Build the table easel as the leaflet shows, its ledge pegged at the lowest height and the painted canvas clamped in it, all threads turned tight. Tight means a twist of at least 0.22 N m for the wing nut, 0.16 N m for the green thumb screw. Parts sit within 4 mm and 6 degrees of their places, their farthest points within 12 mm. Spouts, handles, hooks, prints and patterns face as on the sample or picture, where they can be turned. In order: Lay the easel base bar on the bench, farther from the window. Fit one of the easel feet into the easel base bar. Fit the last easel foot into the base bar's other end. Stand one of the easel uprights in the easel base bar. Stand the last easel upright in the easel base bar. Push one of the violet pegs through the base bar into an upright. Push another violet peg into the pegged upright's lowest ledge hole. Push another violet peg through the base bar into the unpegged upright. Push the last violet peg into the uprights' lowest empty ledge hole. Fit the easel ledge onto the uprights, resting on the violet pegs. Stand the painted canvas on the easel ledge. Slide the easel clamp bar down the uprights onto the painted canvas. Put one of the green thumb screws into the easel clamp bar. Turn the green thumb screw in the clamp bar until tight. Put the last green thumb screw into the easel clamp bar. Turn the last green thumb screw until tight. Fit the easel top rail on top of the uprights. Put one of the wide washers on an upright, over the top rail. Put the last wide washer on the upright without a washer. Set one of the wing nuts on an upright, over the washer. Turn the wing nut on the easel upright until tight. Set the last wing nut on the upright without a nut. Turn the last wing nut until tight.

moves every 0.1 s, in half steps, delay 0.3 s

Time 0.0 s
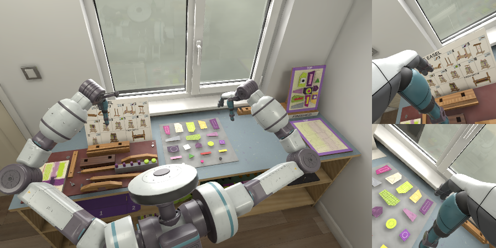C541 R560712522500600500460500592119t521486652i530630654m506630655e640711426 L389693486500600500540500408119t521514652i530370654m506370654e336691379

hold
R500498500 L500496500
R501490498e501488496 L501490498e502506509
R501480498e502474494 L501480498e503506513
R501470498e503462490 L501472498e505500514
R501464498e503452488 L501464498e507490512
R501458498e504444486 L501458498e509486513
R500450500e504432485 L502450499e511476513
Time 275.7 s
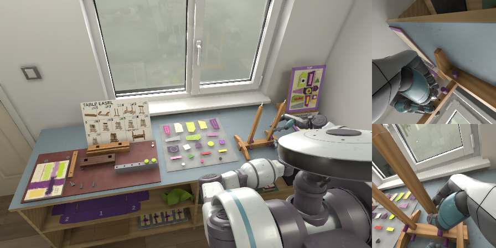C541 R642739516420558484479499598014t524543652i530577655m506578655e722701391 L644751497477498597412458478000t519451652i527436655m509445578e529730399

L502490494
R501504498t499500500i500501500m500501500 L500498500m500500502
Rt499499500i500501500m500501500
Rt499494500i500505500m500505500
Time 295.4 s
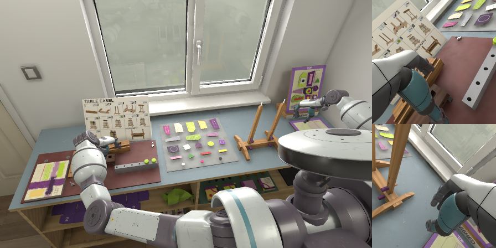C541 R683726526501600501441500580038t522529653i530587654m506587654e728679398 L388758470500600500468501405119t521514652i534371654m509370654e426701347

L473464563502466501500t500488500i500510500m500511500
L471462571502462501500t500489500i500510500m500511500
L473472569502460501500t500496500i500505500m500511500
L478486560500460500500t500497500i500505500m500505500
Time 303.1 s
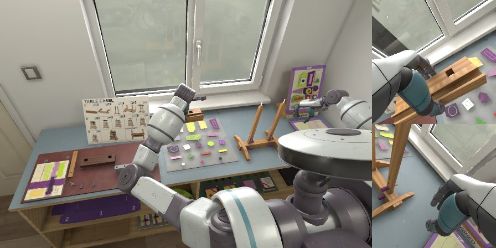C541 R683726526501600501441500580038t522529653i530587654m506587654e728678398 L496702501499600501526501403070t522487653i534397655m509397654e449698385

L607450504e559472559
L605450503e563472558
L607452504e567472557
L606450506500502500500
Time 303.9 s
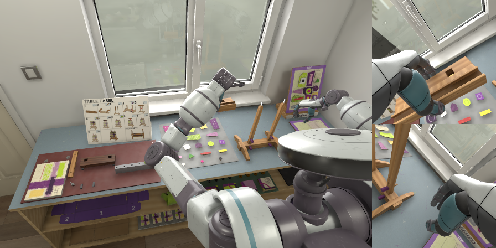C541 R683726526501600501441500580038t522529653i530587654m506587654e728679398 L540682502499600501525501403070t522487653i534397655m509397654e474689410

L609454504501502502500e535390540
L609456504e536384535
L609458504e542382530
L609460504e550380524
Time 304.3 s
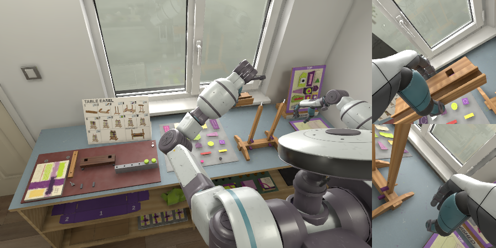C541 R683726526501600501441500580038t522529653i530587654m506587654e728679398 L562673503499600500525501403070t522487653i534397655m509397654e488678420

L611464505e561382520
L612468507e573402515
L612474507e588440513
L614482506502502499500e593450508
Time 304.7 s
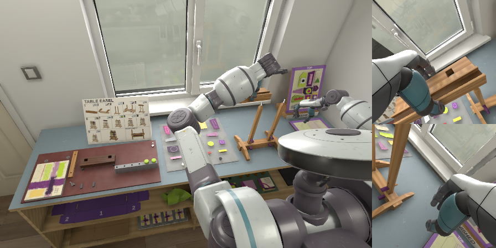C541 R683726526501600501441500580038t522529653i530587654m506587654e728678398 L585666504497600501524501403070t522487653i534397655m509397654e497654426

L614496506e589436501
L604516507e582428497
L587536507e570438494
L552548506e541460494
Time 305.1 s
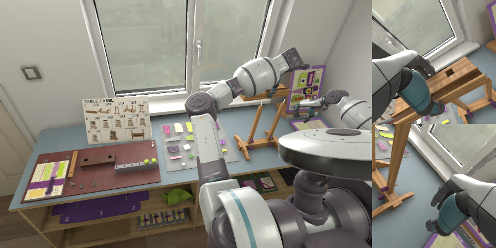C541 R683726526501600501441500580038t522529653i530587654m506587654e727678398 L611661506497600501523502403070t522487653i534397655m509397654e520634429

L520540503e511484497
L498524501e494498498
L494508500501502498500i498520497
hold
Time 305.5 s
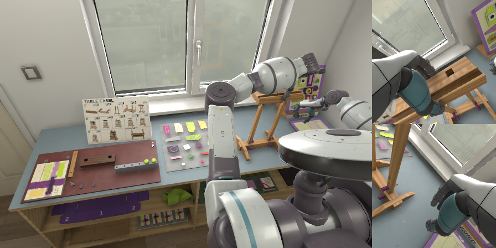C541 R684726526501600501441500580038t522529653i530587654m506587654e728679398 L627669507497600501523502403070t522487653i534397655m509397654e530625428

hold
hold
hold
L500496500
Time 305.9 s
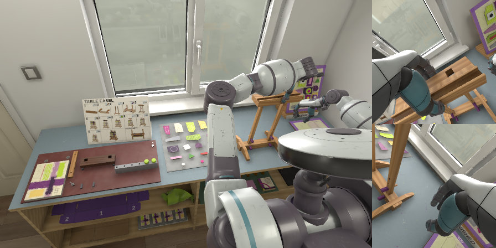C541 R683726526501600501441500580038t522529653i530587654m506587654e727678398 L626671507498600502522502403070t522487653i534397654m509397654e529626428

L500496500
hold
hold
L501506498
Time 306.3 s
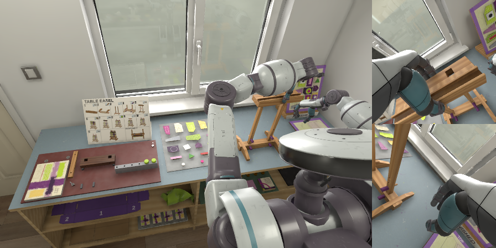C541 R683726526501600501441500580038t522529653i530587654m506587654e728678398 L627671507498600502522502403070t522487653i534397654m509397654e529626428

L501516498
L498524499498500499500
L498526499
L498530499
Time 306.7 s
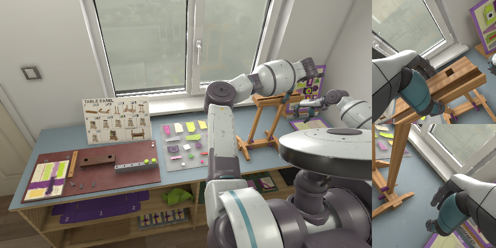C541 R683726526501600501441500580038t522529653i530587654m506587654e727678398 L627672507498600502522502403070t522487653i534397654m509397654e529626428

L500532500
L500534500
L500534500e498512501
L500534500
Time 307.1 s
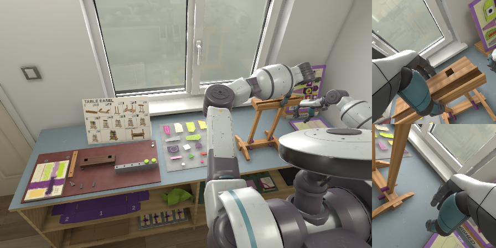C541 R683726526501600501441500580038t522529653i530587654m506587654e727678398 L626679507498600501522501403070t522487653i534397654m509397654e528631429

L500530500499500502500
L501528498
L501522498
L500512500
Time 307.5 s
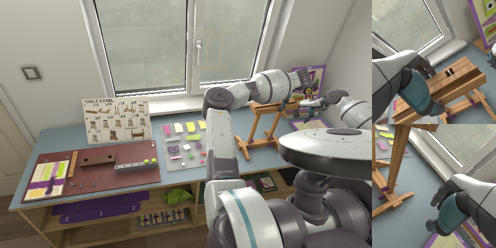C541 R683726526501600501441500580038t522529653i530587654m506587654e728678398 L626686507498600501522501402070t522487653i534397654m509397654e528633430

hold
hold
hold
L500516500
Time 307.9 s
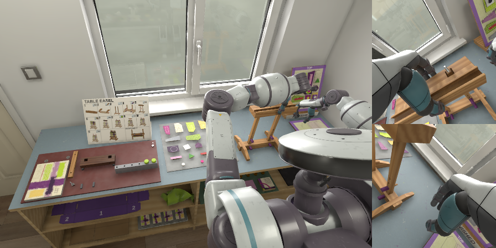C541 R683726526501600501441500580038t522529653i530587654m506587654e728678398 L626690507497600501522501402070t522487653i534397654m509397654e528636430

L500536500
L500562500e498528501
L500572500
L498582499e497568503
L498584501e498580501
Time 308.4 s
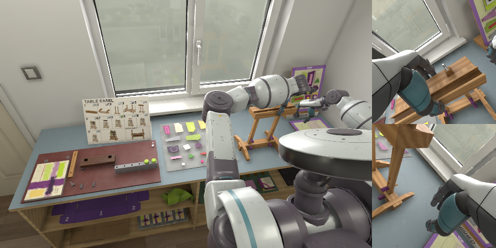C541 R683726526501600501441500580038t522529653i530587654m506587654e728678398 L626695507497600501522501402070t522487653i534397654m509397654e528640430

L498588501e499568498
L499582502e502566494
L500584500500502500500e502578492
L501588498e504572493
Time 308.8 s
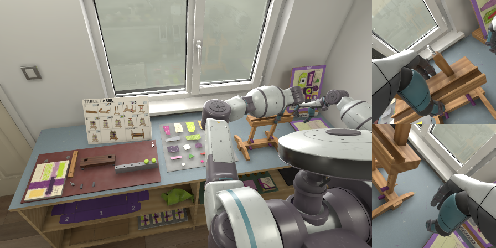C541 R683726526501600500441500580038t522529653i530587654m506587654e728679398 L626711508497600500522501402070t522487653i534397654m509397654e528651431

L500584500e506554493
L500580500e507558489
L500568500e507566488
L500552500
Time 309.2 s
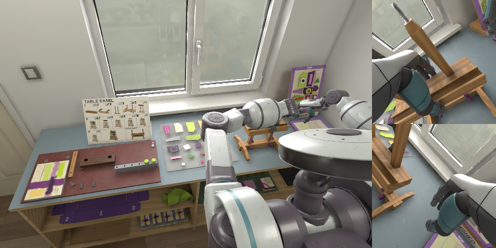C541 R683726526501600501441500580038t522529653i530587654m506587654e728678398 L626728508498600500521501402070t522487653i534397654m509397654e529665429

L498536499
L498524499
hold
L501502498
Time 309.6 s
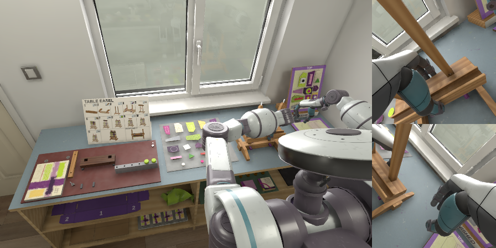C541 R683726526501600501441500580038t522529653i530587654m506587654e728678398 L626744509498600500521501402070t522487653i534397654m509397654e530678427

hold
hold
L500498500
hold
